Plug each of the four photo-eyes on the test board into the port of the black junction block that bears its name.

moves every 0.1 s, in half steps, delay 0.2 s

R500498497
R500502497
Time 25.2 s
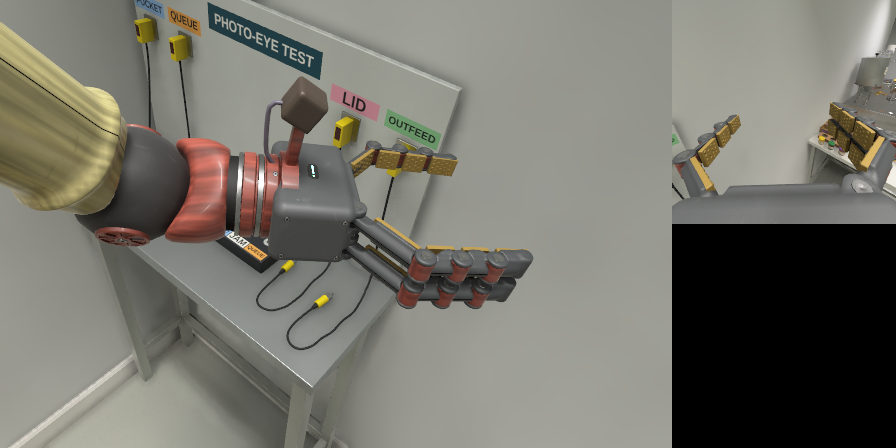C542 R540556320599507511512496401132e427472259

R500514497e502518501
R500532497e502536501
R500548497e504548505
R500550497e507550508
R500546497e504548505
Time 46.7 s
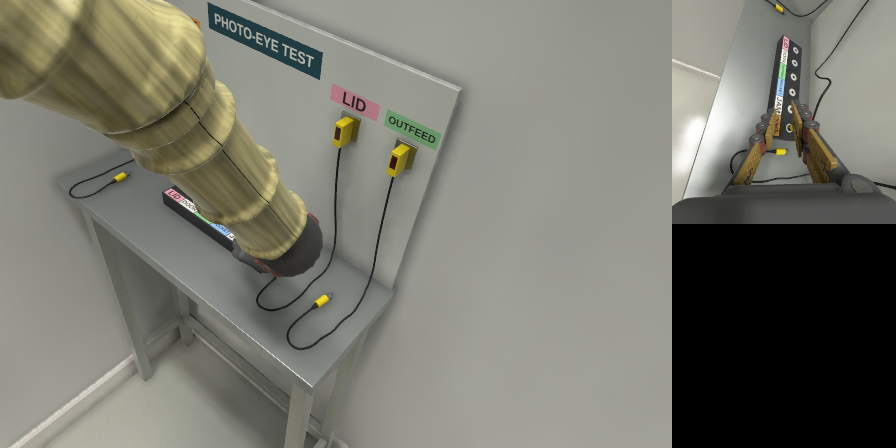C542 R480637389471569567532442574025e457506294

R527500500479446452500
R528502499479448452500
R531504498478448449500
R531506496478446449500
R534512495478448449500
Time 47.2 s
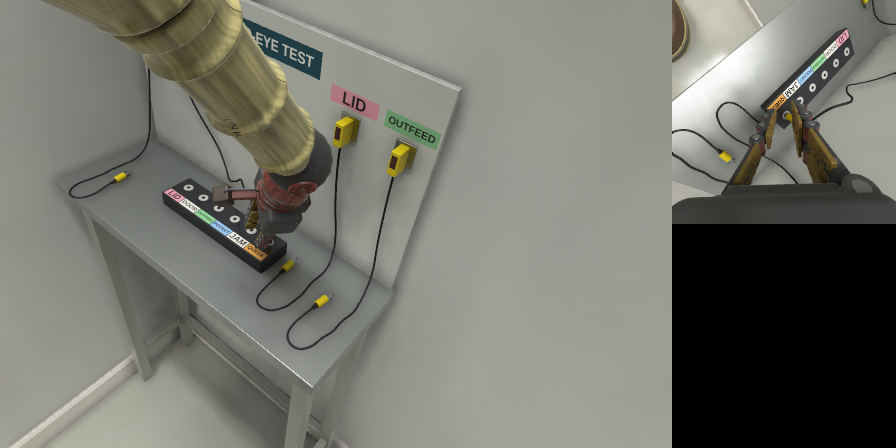C542 R487637390483591537464459584025e455499304

R534516495480450450500
R532526501483458460500
R529538504489470472500
R522544504494484485500
R512534501
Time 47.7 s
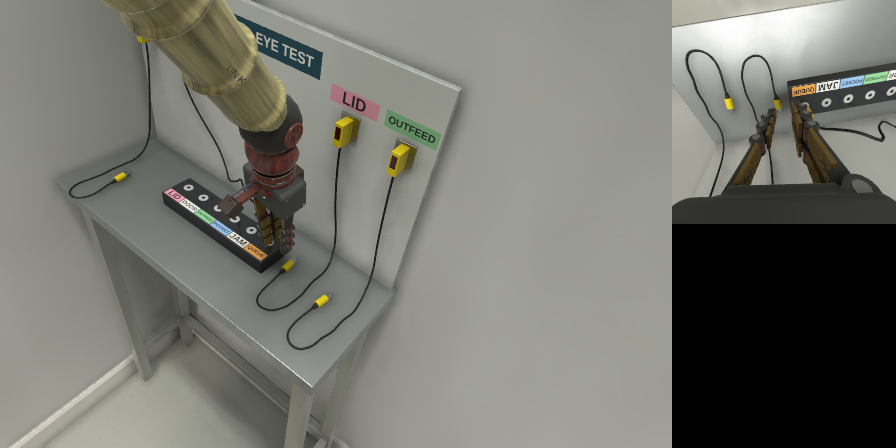C542 R496642391510598519423495563025e453501313

R504518498
R501506496
hold
hold
hold
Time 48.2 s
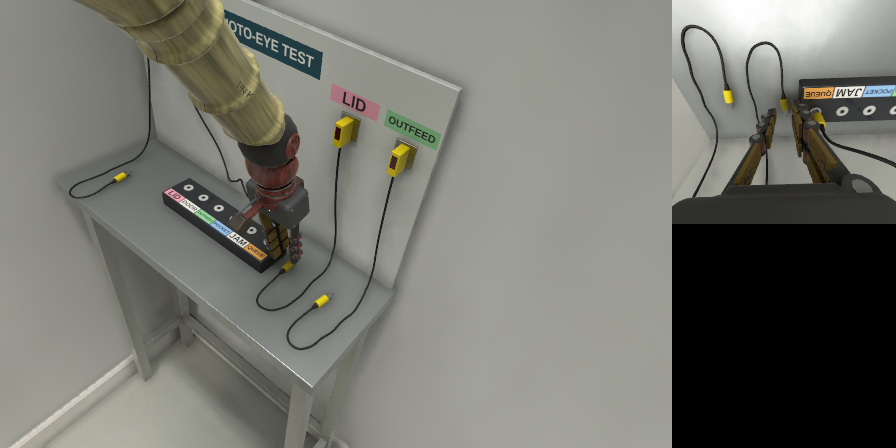C542 R498649392513598518420500560025e454505315

hold
R500498497500498500500
R500500497500496500500
R501502498500494500500
R501502498500492500500
R501504498500494500500
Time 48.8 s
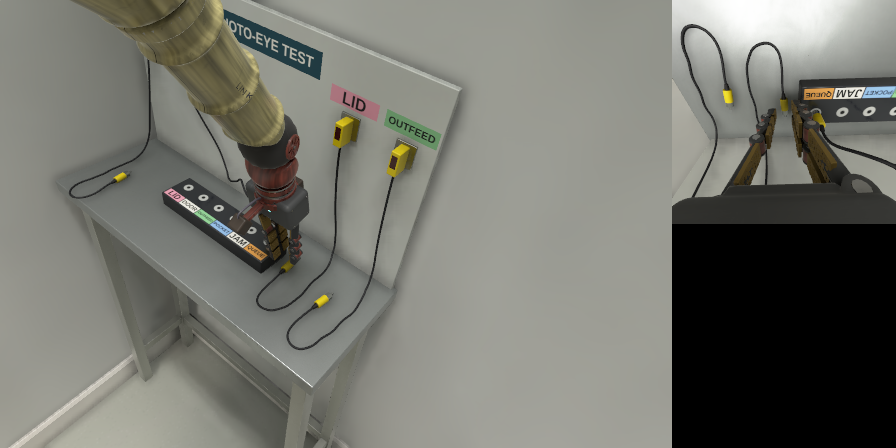C542 R498649392513598518419500559025e454505316

R500506497
R500508497
R500508497
R501508498
R501508498
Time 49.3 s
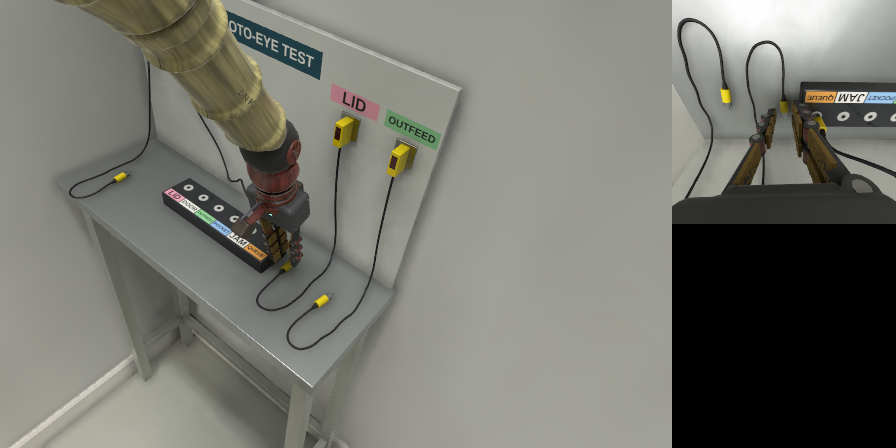C542 R498651392512598518417500556025e455506316

R501508498
R500508497
R501506496
R502508494
R504508495
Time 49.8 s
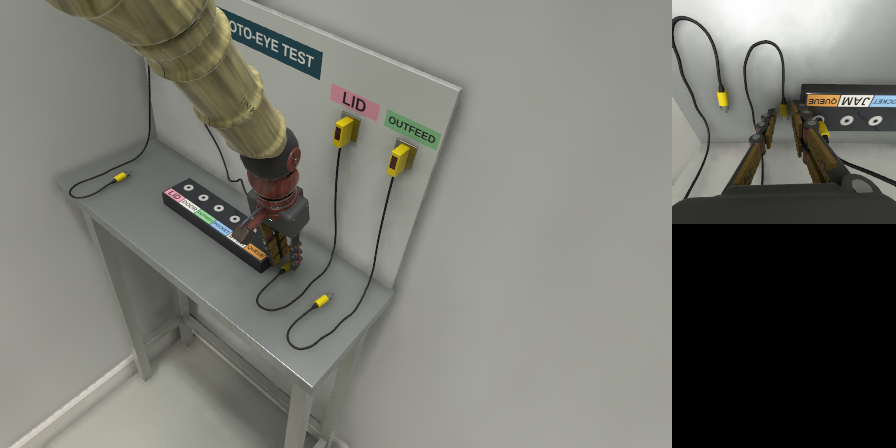C542 R498654392512598518417500556025e455508317

R502508497
R502506497
R502506497
R501504498
R501504498
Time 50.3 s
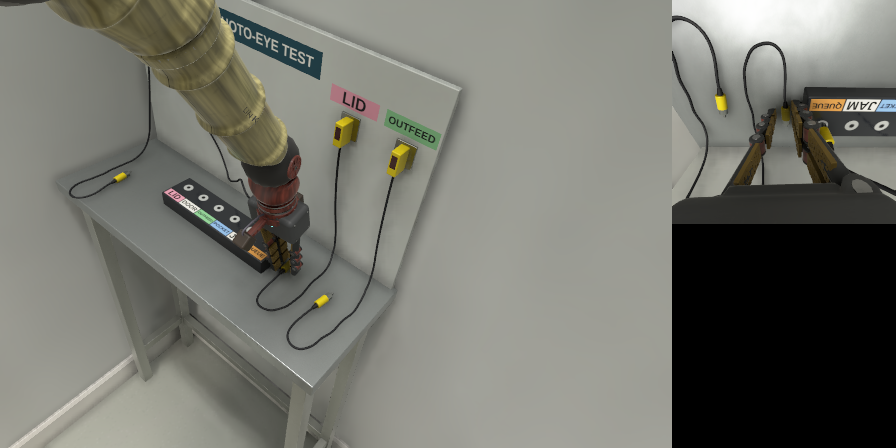C542 R499657391512598518417500556025e456510318

R500502497
R500496497
hold
hold
hold
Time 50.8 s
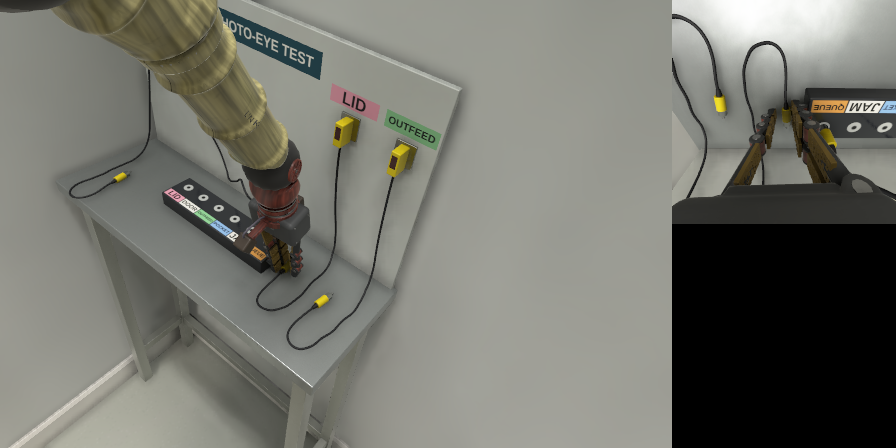C542 R499658392512598518417500556025e456510318

hold
hold
hold
R500498497
R500500497500500500475
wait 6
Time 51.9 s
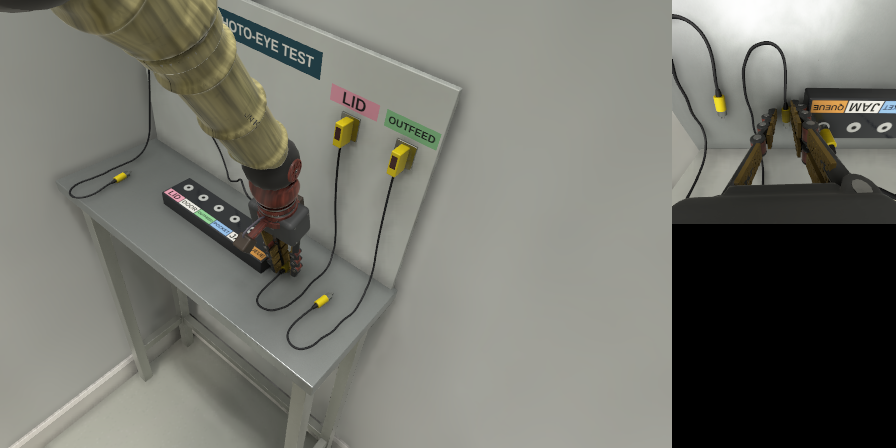C542 R499658392512598518417500556016e456511319

hold
R501496496
R501488496
R501478498
R501466498
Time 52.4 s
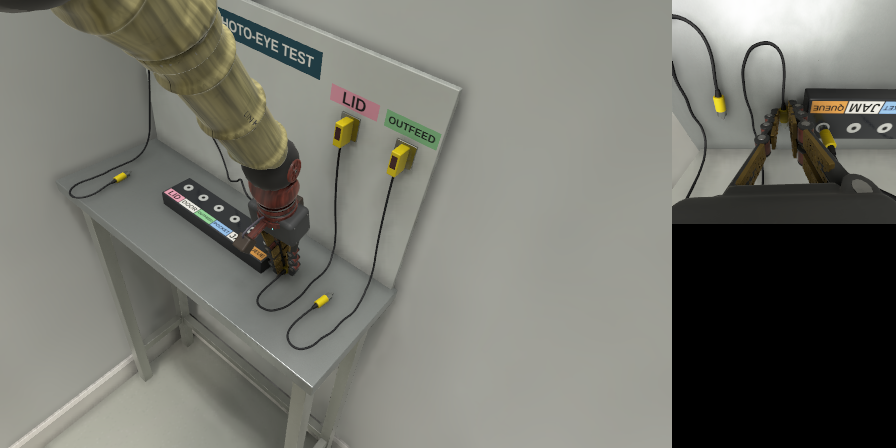C542 R499658391512598518417500556014e456510318

R501460498
R500462497
R500468497
R500480497
R501490498
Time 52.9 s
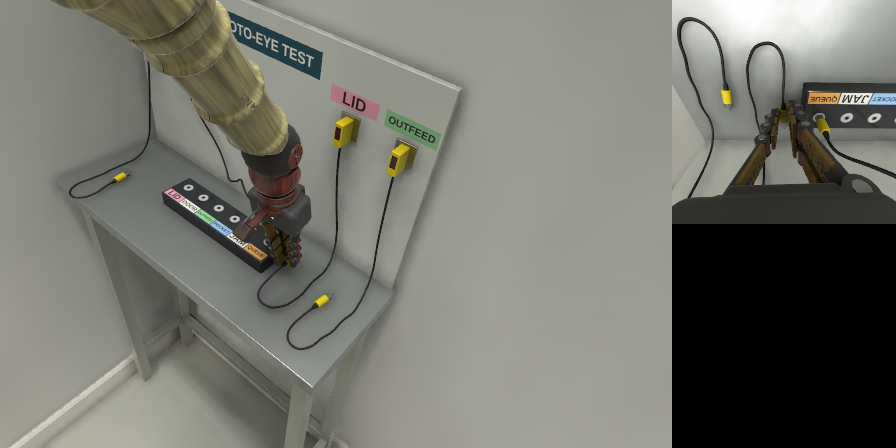C542 R499650391512598518417500556014e455505316

hold
hold
R495482494
R488464489498498499500
R472440484493486490500
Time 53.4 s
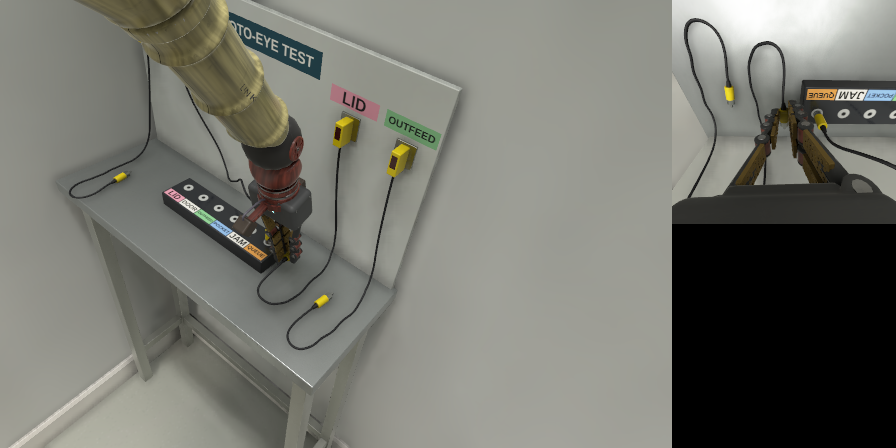C542 R499649391512598518417500556014e454504315

R456430479486474479500
R442434484478462469500
R437446488472456461500
R438458493468452459500
R437462498470450457500
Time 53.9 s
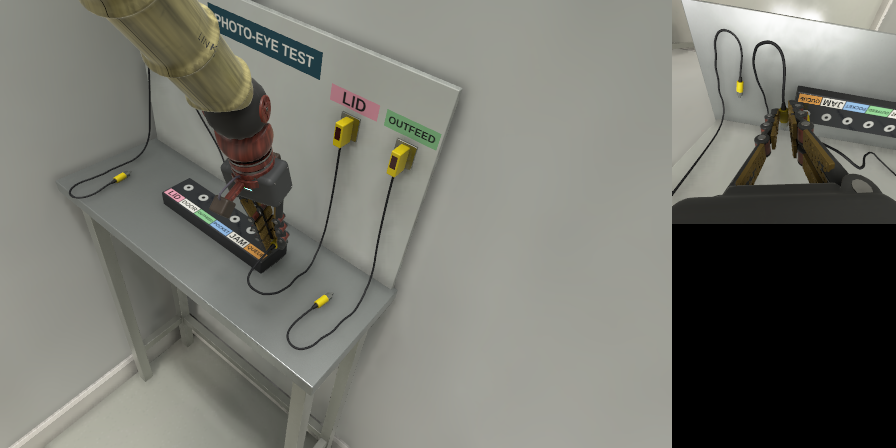C542 R491636388522597513410515541014e445495310

R432470497471448458500
R430474497471448458500
R428478499471450458500
R428484503471450458500
R428488509471450458500
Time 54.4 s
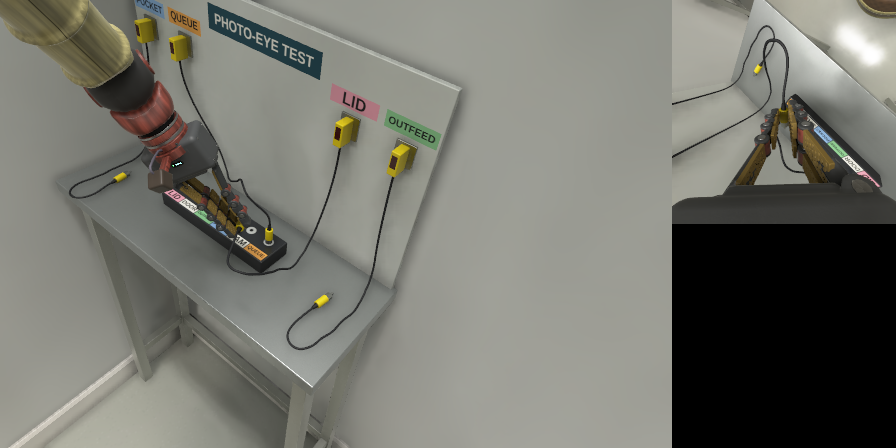C542 R472627388556583505418556487014e424495311

R429492512470450460500
R429494514471450458500
R431498518473450460500
R436502522473450460500
R439504524471450458500
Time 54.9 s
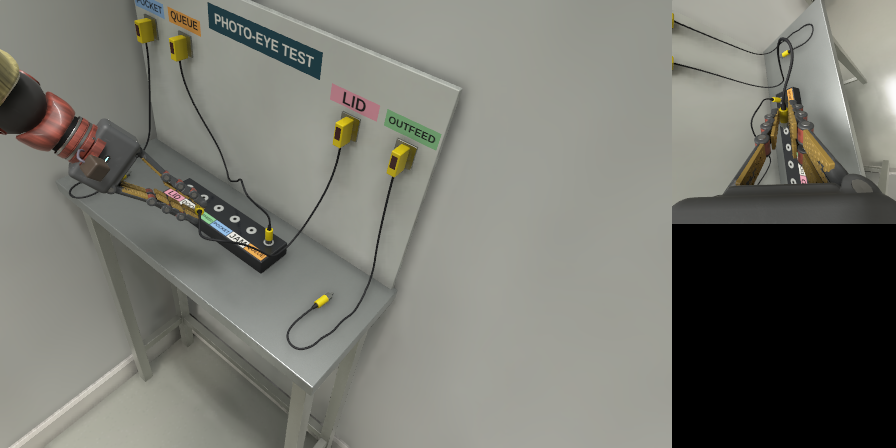C542 R453625392578561516458569441014e407501315

R443508530471448458500
R448510533471448458500
R456514539471448458500
R462516541471448458500
R471518546471448458500
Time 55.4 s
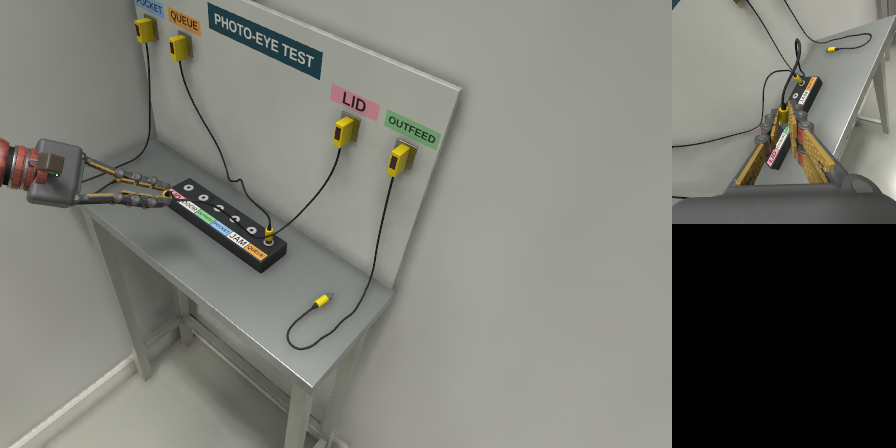C542 R438627400583538540514555418014e396512321

R477518550471446458500
R488520556471446458500
R496524562472448461500
R511530576477458468500
R524534585484468475500
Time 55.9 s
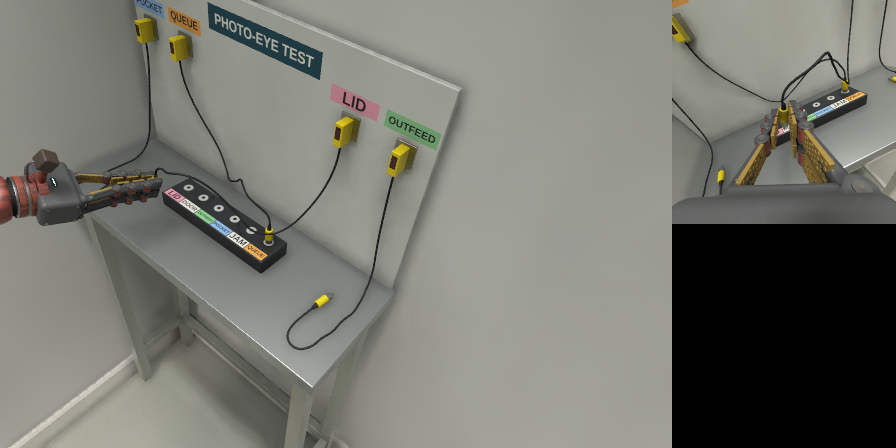C542 R431633414570523568565518426014e396521326

R533530580490482487500
R535524564495492496500
R529512542
R520506523
R514500508
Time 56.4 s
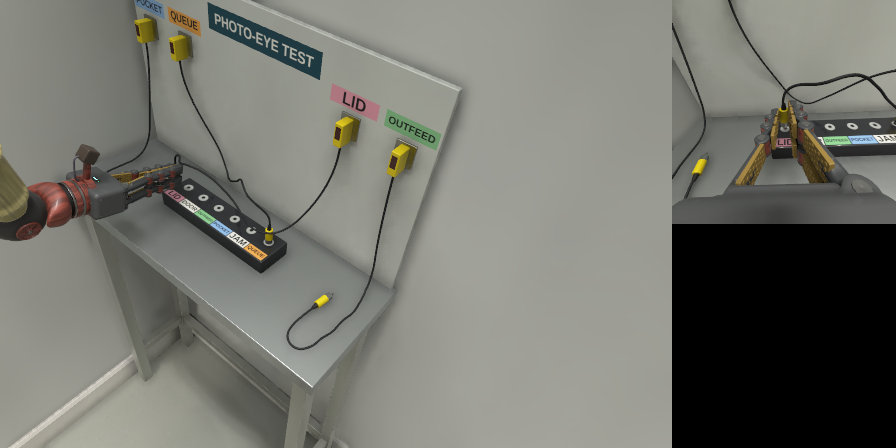C542 R437641433559522578580500440014e404531335

R507502500500500500500
R504500498
R502500497
hold
hold
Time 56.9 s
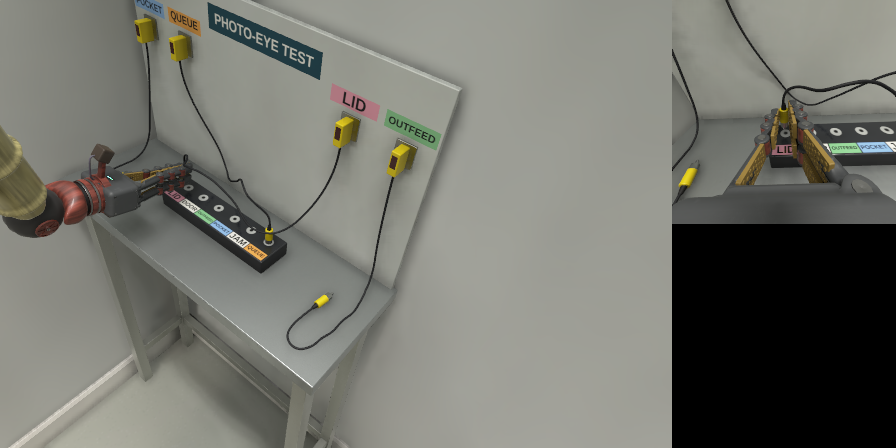C542 R439643435559522578580500440014e405533336

hold
hold
R503502500
R504508501498500499500
R504512498
R502508497
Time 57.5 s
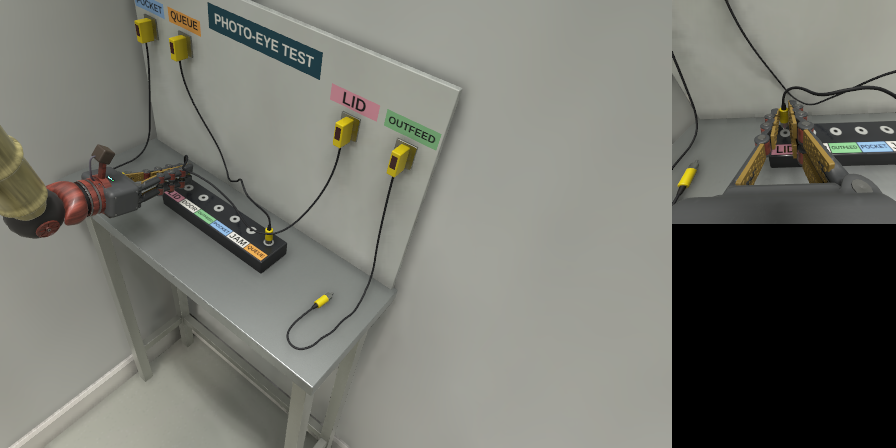C542 R439644435559522578580500440014e405534337

R501506496
R501504496499500502500
R502506494
R502510494498500503500
R503514492496500502500
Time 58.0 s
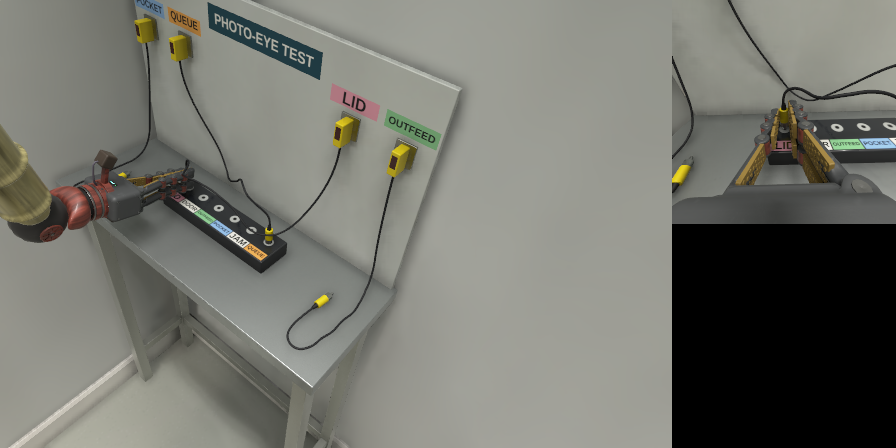C542 R440646435559522578580499440014e405535337

R503514492496500502500
R503516492
R502520491
R503522490495500504500
R503518490
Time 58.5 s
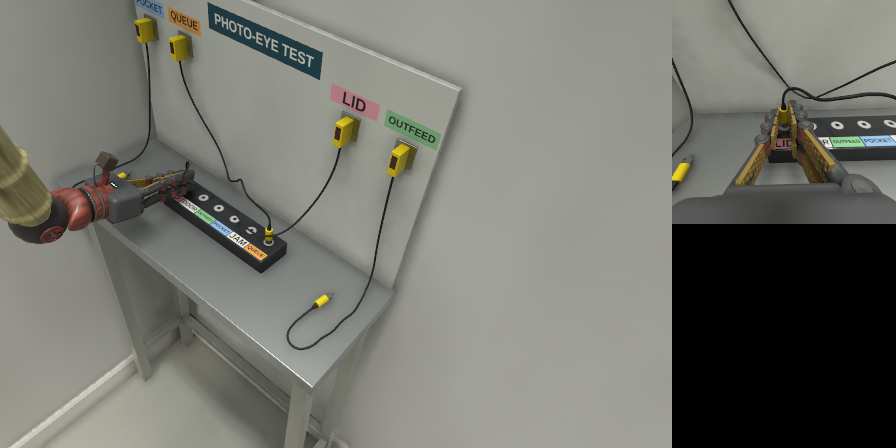C542 R440647435559523578580500440014e405536337

R504518488
R504518488493500502500
hold
hold
R503510492496500502500
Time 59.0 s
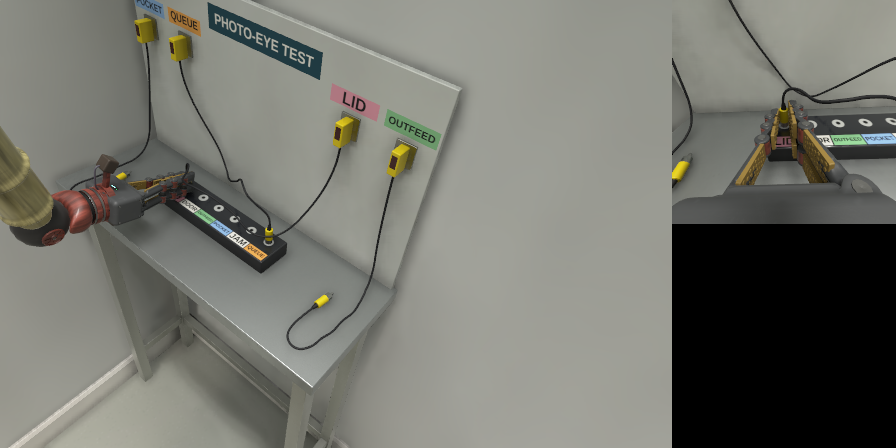C542 R440648435558523578580500440014e405537338

R502502497497500500500
R501496498498502499500
R502492501
R502490501501500498500
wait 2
R501494496500500500500
